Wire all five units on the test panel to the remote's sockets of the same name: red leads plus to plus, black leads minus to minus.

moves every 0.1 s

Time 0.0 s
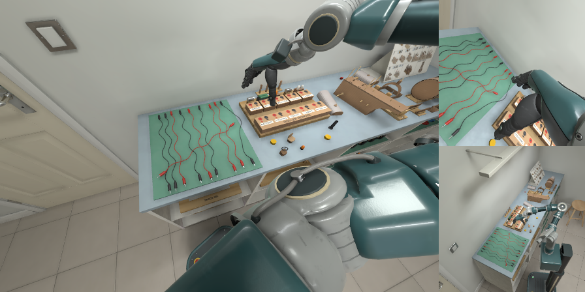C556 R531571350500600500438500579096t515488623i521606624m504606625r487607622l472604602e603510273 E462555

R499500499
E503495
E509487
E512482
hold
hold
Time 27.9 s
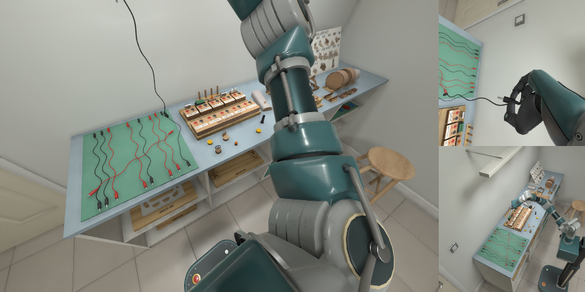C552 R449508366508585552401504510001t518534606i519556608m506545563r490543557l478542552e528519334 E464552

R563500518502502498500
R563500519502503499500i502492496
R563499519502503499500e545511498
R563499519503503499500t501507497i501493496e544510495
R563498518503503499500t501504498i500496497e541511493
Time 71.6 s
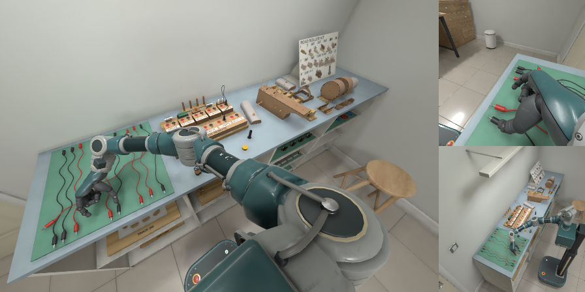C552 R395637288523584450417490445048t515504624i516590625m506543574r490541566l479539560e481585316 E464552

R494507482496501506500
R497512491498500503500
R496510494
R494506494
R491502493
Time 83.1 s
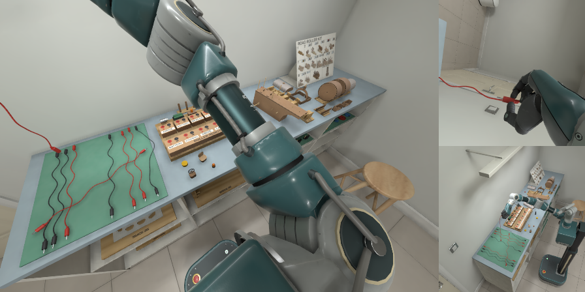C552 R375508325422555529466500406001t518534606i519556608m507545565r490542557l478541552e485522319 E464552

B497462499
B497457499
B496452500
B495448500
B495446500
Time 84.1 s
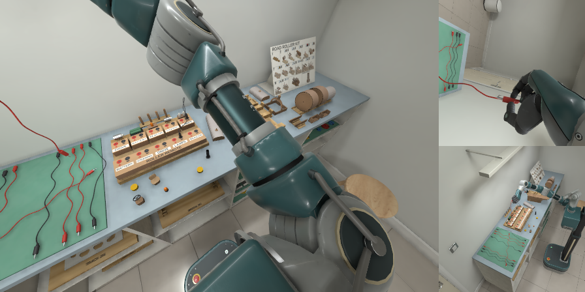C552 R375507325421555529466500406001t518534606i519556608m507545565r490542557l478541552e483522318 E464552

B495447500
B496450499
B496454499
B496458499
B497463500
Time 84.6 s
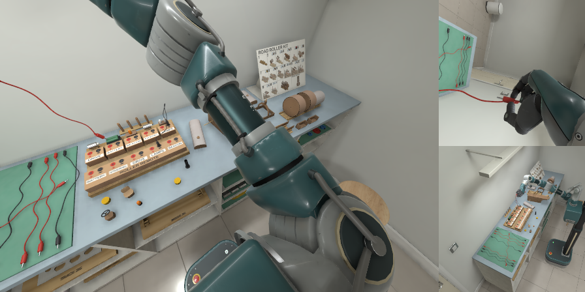C552 R375507325421555529466500406001t518534606i519556608m507545565r490542557l478541552e483522318 E464552

B498470500
B498477500
B498484500
B499490500
hold
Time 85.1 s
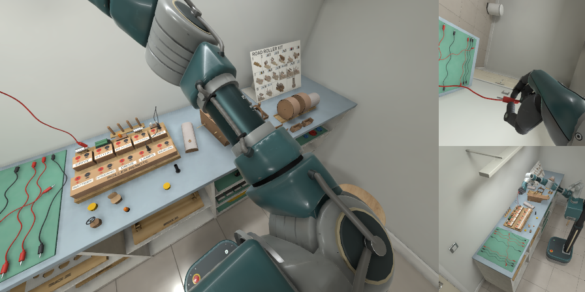C552 R375507325421555529466500406001t518534606i519556608m507545565r490542557l478541552e484522319 E464552

hold
hold
hold
hold
hold
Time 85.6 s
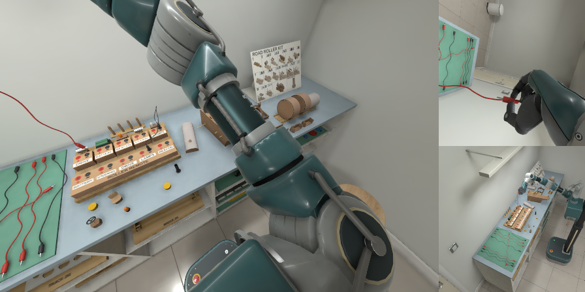C552 R375507325421555529466500406001t518534606i519556608m507545565r490542557l478541552e486522320 E464552

hold
hold
hold
hold
hold
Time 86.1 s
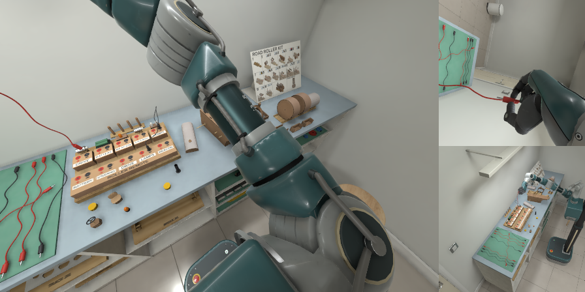C552 R375507325421555529466500406001t518534606i519556608m507545565r490542557l478541552e486522320 E464552

hold
hold
hold
hold
hold
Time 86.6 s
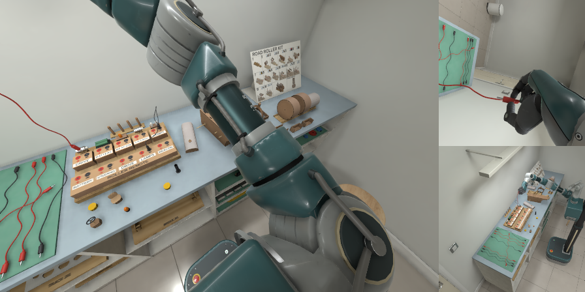C552 R375507325421555529466500406001t518534606i519556608m507545565r490542557l478541552e486522320 E464552

hold
hold
hold
hold
hold
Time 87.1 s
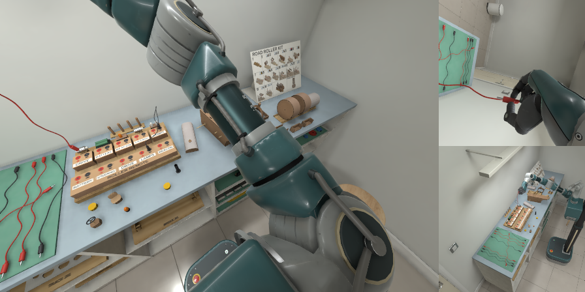C552 R375507325421555529466500406001t518534606i519556608m507545565r490542557l478541552e486522320 E464552

hold
hold
hold
hold
hold
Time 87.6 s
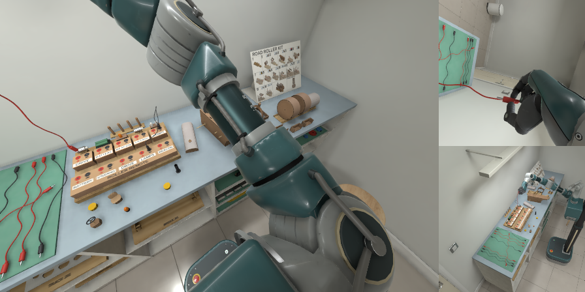C552 R375507325421555529466500406001t518534606i519556608m507545565r490542557l478541552e486522320 E464552

hold
hold
hold
hold
hold
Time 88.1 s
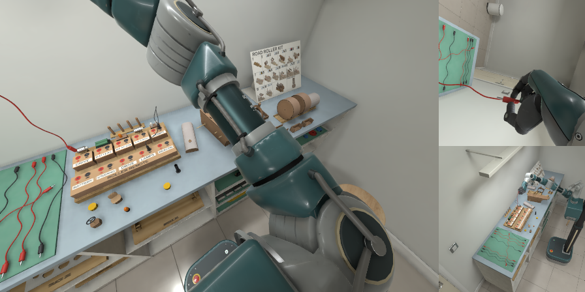C552 R375507325421555529466500406001t518534606i519556608m507545565r490542557l478541552e486522320 E464552

hold
hold
hold
hold
hold
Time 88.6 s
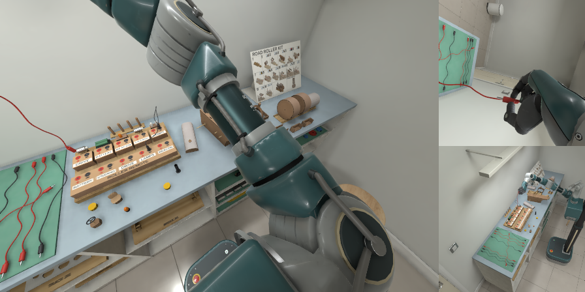C552 R375507325421555529466500406001t518534606i519556608m507545565r490542557l478541552e486522320 E464552

hold
hold
hold
hold
R512499499499503499500
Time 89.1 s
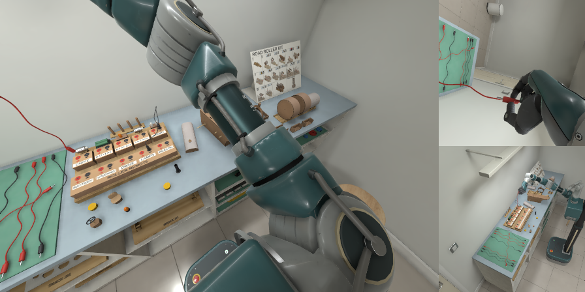C552 R376507325422555529465500406001t518534606i519556608m507545565r490542557l478541552e486522320 E464552

R523499499498506497500
R529500501497506497500
R528500500497506497500i501496499
R527501500497507496500
R528500499498507496500t501504498
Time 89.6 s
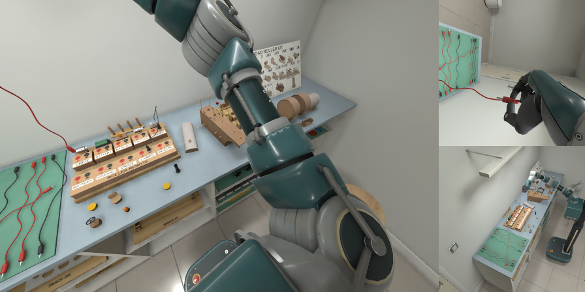C552 R391508326429561536453497412001t518534606i519556608m507545565r490542557l478541552e499523328 E464552

R537499501498506496500t501505498i501495498m500500499e534497512
R548499503497506496500t500504498i500496498e542498514
R554499504497506496500t500505498i500495498e545501513
R554500503497506496500t501506497i501495497m500500499r500501499l501500499e544502510
R552500503497506496500i501494497
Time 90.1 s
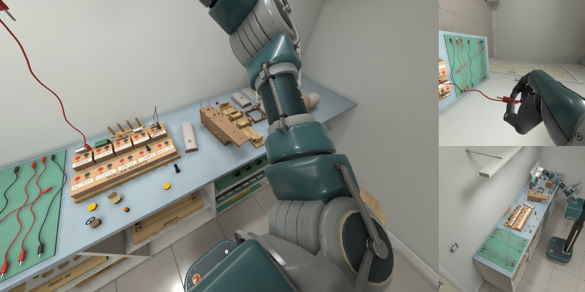C552 R417508329438567540443497418001t518534606i519556608m507545564r490543557l478541552e521522335 E464552

R552500503498507496500t500508496i501493496
R552499503498507496500t500508496
R553499503497506496500e542503500
R553499503497506496500r499500499e542504498
R552500503497507496500m500500499e540505496
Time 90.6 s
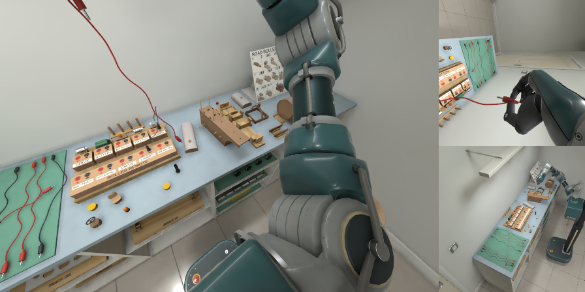C552 R446508332447572544433497426001t518535606i519556608m507545563r490543556l479541551e544524336 E464552

R551502503497507496500e538506494
R549505504497506496500
R546512503497506496500
R542518503497507495500
R540522503498507495500
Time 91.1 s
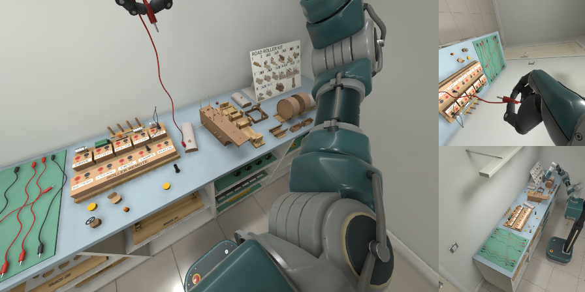C552 R472514335458578546424498435001t518535606i519556608m507545562r489543556l478541551e564530332 E464552

R540523502498506496500
R540524502497506496500
R538527502497507496500e538519481
R527536501500509498500e539520477
R516543500503511499500
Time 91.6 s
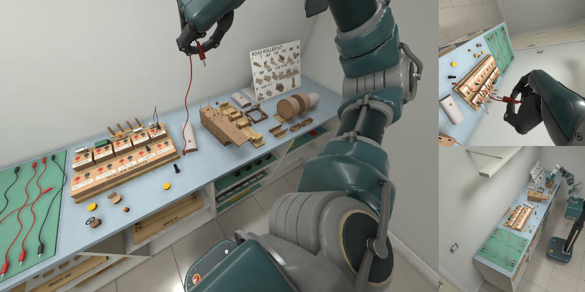C552 R490531337469581550416501446001t518535606i519556608m507545562r489543556l478541551e583541323 E464552

R506544501504513499500t500507497
R499540504504513499500
R494535506505512500500t501508496
R489532508505512500500
R482532508505513500500
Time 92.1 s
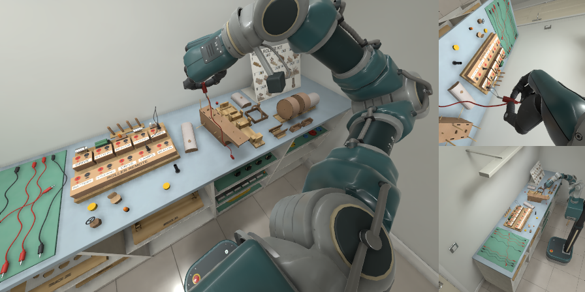C552 R489552341483577562405505468001t518535606i519556608m507545562r489543556l478541551e591547318 E464552

R475533507505513500500
R467532507505512500500
R461530507504512500500
R456528507504513500500e456496530
R453526506505513500500e447497530
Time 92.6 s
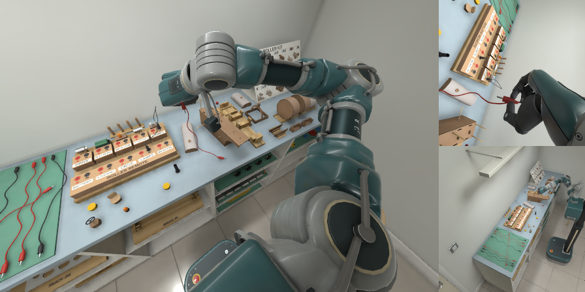C552 R470568346499572570401507492001t518535606i519556608m507545562r489543556l478541551e575547330 E464552

R452525506506513500500e439503528
R452527505505513500500e438508524
R453528504505513500500
R454530502506513500500
R454533499506513500500
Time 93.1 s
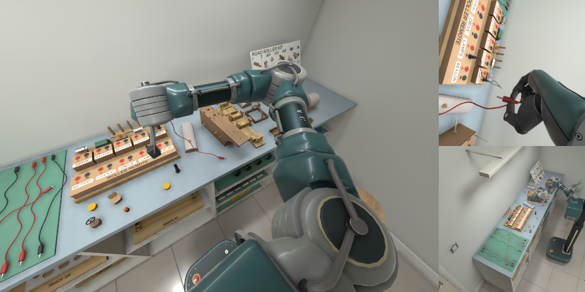C552 R446584349517565574402507517001t518535606i519556608m507545562r489543556l478541551e541551341 E464552

R456535497505513500500
R459537497505513500500
R462540498505513500500e445521491
R465542499505513500500e449523487
R467541500505513500500e451524483
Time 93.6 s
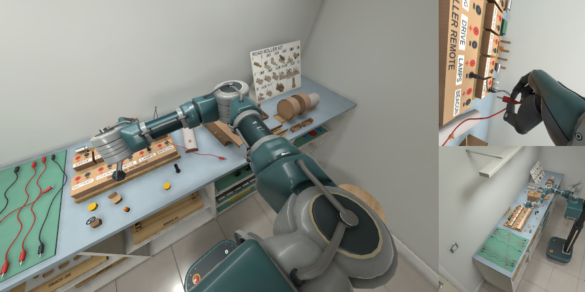C552 R427605349535559573408504540001t518535606i519556608m507545562r489543556l478541551e510562338 E464552

R471533500505513500500e456521481
R475523499505512500500e460516480
R480520499505512500500
R484521500505512500500
R487523501503508500500t500505497i501495497l500501500
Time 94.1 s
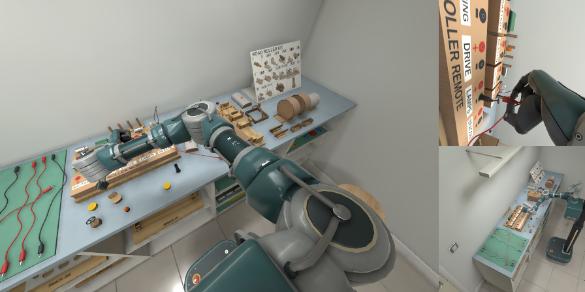C552 R416618349551553568420500560001t518535606i519556608m507545562r489543556l478541551e489571327 E464552

R490522500t499506497i501494496
R495514499t500505497i501495497
Rt500505498
Rt500503498i501497498m500500501l500499500
Rm500500502r500500501l501499501
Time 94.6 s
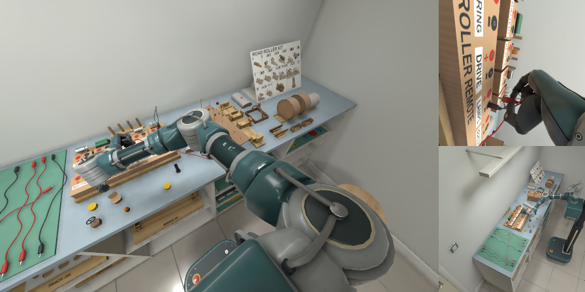C552 R414623350551553567420500561001t518534606i519556608m507545563r489543556l478542551e486575324 E464552

R500500499
Rt500503499r500499501
hold
R499499500
hold
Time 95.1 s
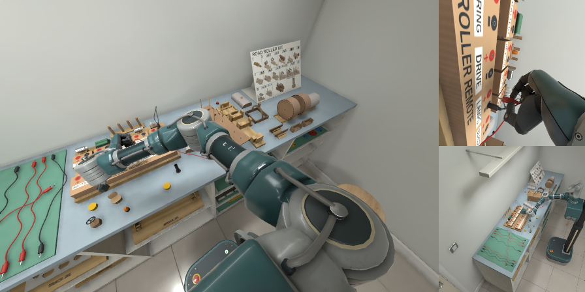C552 R414623350551553567420500561001t518534606i519556608m507545564r490542557l478541552e486575324 E464552

hold
R500500498
hold
R500503498502500501500
R500508498503500504500
R500511498503500505500
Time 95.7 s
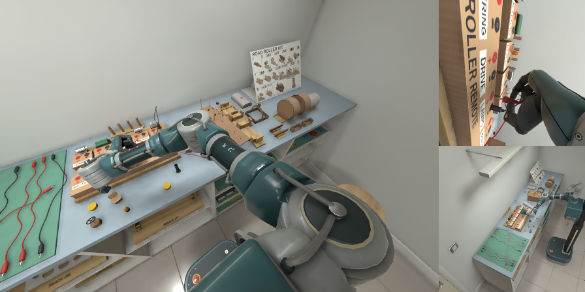C552 R414626350549553569420496561001t518534606i519556608m507545564r490542557l478541552e486577324 E464552

R500509498502500504500
R500506499
R500505499
R500503499
hold
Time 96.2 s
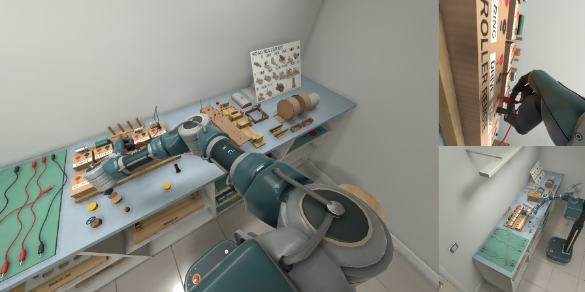C552 R413629350548554569421493560001t518534606i519556608m507545564r490542557l478541552e486579323 E464552

hold
hold
hold
R500501499
R500502499t501507497i501494497m500500501r500500501l500500501
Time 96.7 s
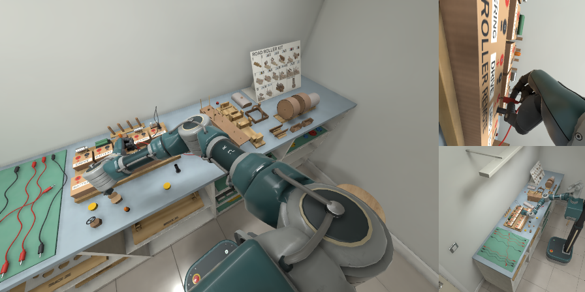C552 R413629350548554569421493560001t517534606i519556608m507545564r490542557l478541552e486579323 E464552

R501503499t502511495i502490495
R501504499t502515492i502486492r500501500
R501504498t503517490i502484489m500500499r500501499l500500499
R502504498t504519489i502481487m500500498r500501498
R502504499t505521487i503479485
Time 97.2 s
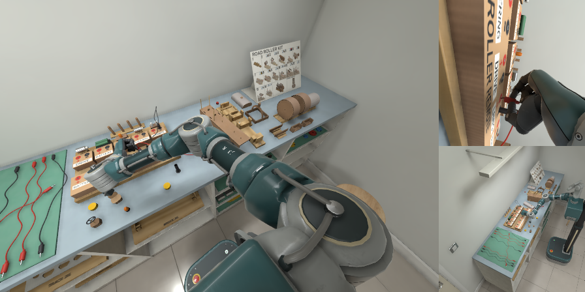C552 R414630350548554569421493560000t517536606i518556608m507545564r490543557l478541552e486580323 E464552

R502505500t505523485i505478483e500499500
R502504499l501501499
R502505498
R502506497
R501507497
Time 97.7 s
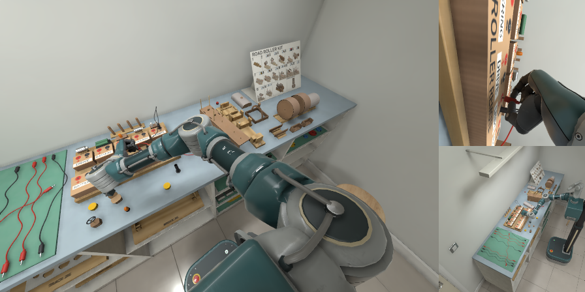C552 R414631350548554570421492560000t516536606i518557609m507545563r490543556l478542551e486579323 E464552

R501508497
R500508498
R501508499
R501508500
R502509500
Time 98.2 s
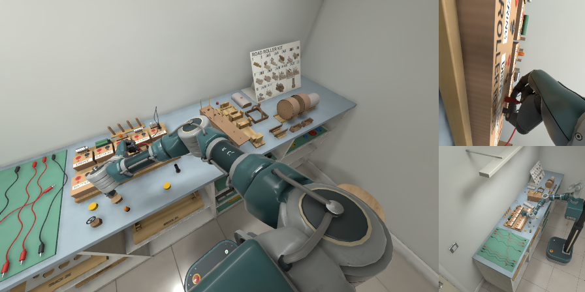C552 R414632350548554569421493560000t516536606i518557609m507545563r490543556l478542551e486580323 E464552

R503508499
hold
R502506498t507522486
R501503499
R500500499
R500499499
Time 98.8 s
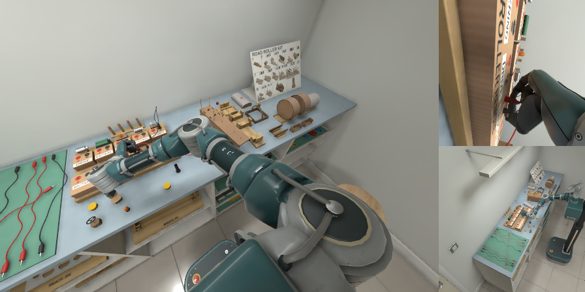C552 R414632350548554569421493560000t516536606i518556609m507545563r490543556l478542551e486580322 E464552

hold
hold
R500501499t503512494i503487492
Rt499500500i500499500
R500500499t500499500i500501500
R500498498t500498500i500502500
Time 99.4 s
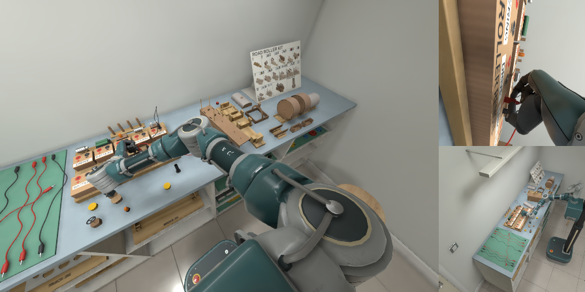C552 R414632349548554569421493560001t516535606i518558609m507545563r490543556l478542551e486580322 E464552

R500491498t501498500i500502500
R500482498t501497500i500503500
R499474496500499500500t500493501i499509499m500499504r500498503l500498503
R499470495499498499500t500495501i499507499m500500506r500499503l500499503
R503469496495494497500t500497500m500500506r500498506l501498506e510479513
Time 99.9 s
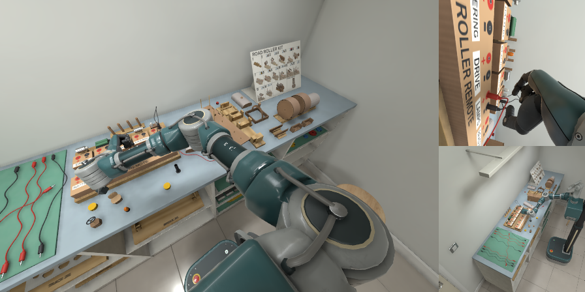C552 R413621348547554570419495558012t517528607i517566608m507544568r490542559l478541554e487576324 E464552

R508470498491490495500m500500506r500499504l500499504e518476518
R513476500489488494500t501500500m500499505r500500504l500500503
R516484500489487494500r500500502l500500502
R519489500489486494500r500500502l501499502
R520492500488486494500r500500502l501500501
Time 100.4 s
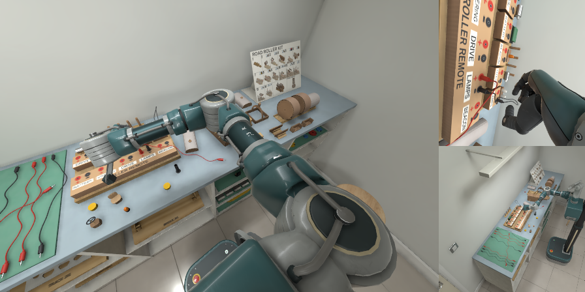C552 R421611348536564568408514536012t517528607i517566608m507543574r490541565l479539559e501566334 E464552

R521495500488487494500r500500502l501500501
R522496500488487494500r500499501l500500501
R523496500488487494500
R523497500488487494500
R523499501488487494500
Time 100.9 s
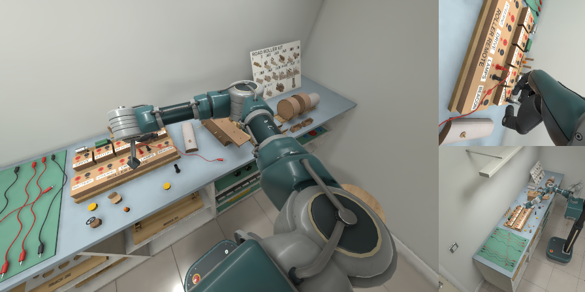C552 R433610348528575561405530507012t517528607i517566608m507543574r490540566l478539560e519563340 E464552

R523499501488487494500
R523499501488486494500
R523499500489486494500
R524499501489487493500
R524498501488487493500e521494500
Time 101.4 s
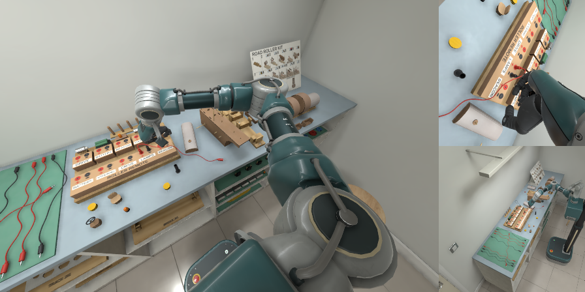C552 R445610349523583550411539476012t517528607i517566608m507543574r490540566l478539560e534561341 E464552

R523499501488487494500e520496499
R523499501488487494500e517497499
R523500501488487494500
R523499501488486494500
R523498501488486493500
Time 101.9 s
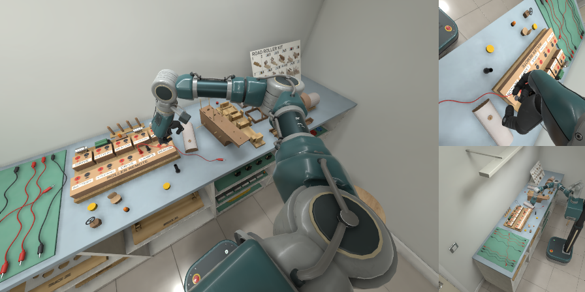C552 R458609350521591536425539446012t517528607i517566608m507543574r490540566l478539560e543559341 E464552

R523499501489487493500
R522500501489487494500
R522501501488487494500
R521502501488487493500
R520503501489486493500
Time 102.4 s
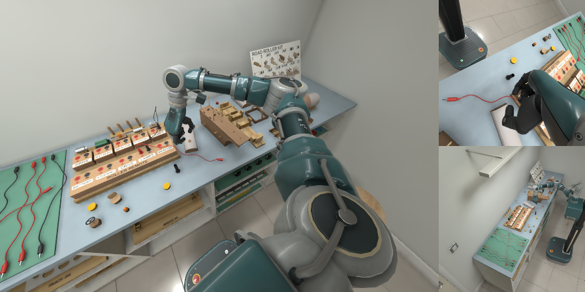C552 R470610350524595522446532422012t517528607i517566608m507543574r490540566l478539560e546560340 E464552

R518505500489486493500
R517506500488487493500
R516508501488487493500
R514511501489487494500
R511515500489486494500
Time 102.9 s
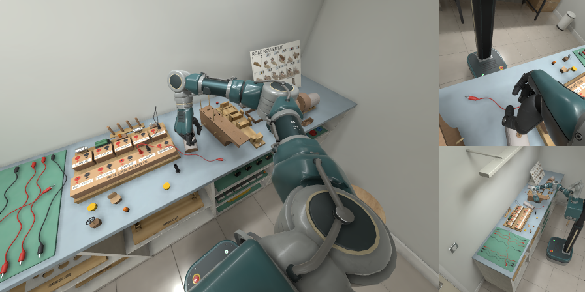C552 R479615351531595508471517406012t517528607i517566608m507543574r490540566l478539560e542563340 E464552

R508518499489486494500e480507501
R506520500489487493500e476502501
R506521500489487494500e474500501
R504521499492490495500e477501500
R503519499496494497500e483503500
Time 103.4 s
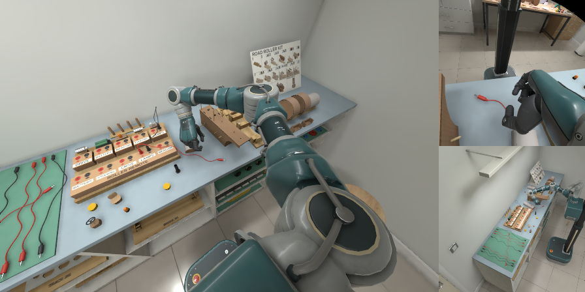C552 R482627351540592498494501400012t517528607i517566608m507543574r490540566l478539560e531565340 E464552

R501512499498497499500
hold
hold
hold
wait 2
R500498498
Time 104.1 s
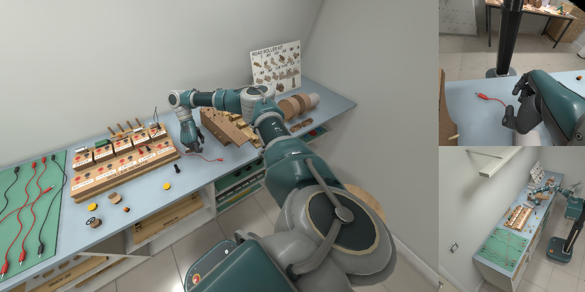C552 R482629351540591498495500400012t517528607i517566608m507543574r490540566l478539560e529566340 E464552

hold
hold
hold
R505506497
R512512495500501500500
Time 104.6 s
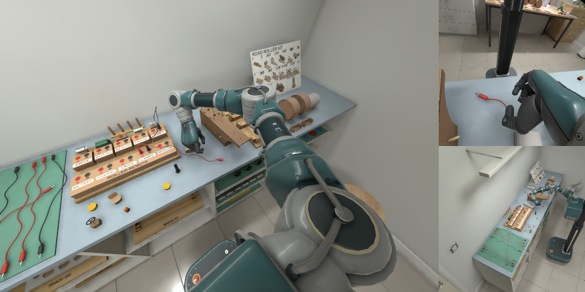C552 R484630350540591498495500400012t517528607i517566608m507543574r490540566l478539560e530566340 E464552

R519518493500502500500
R522521492500502500500
R523523492500502500500
R522523492500502500500
R521522492500502500500
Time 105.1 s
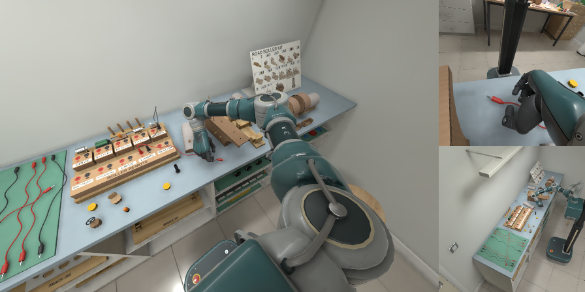C552 R495642347541591496491500400012t517528607i517566608m507543574r490540566l478539560e540571339 E464552

R519520492
R513516494501501500500e508502499
R506513496e503501499
R502511498
R502510499
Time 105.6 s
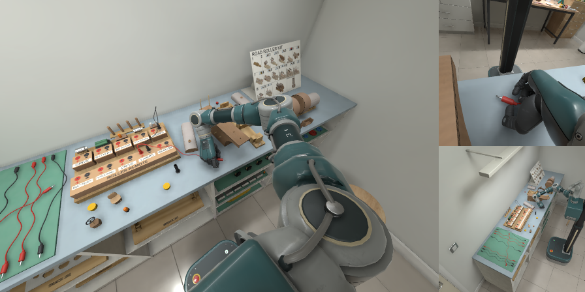C552 R500650345541591496490500400012t518528606i517566608m507543574r490540566l478539560e544573338 E464552

R501505499
R501505499
hold
Rt499500501i500499501
Rt499502501i500498501
Rt499505501i500496501
hold
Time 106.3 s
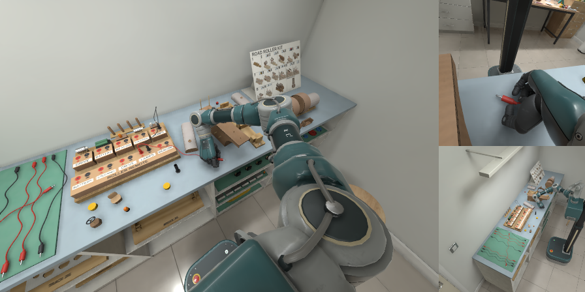C552 R500650346540592496490500400009t518530606i518564607m507543574r490540566l478539560e544573339 E464552

Ri500496500
Ri500496500
Ri500496500
Rt499502500i500496501
Rt499503500i500496501
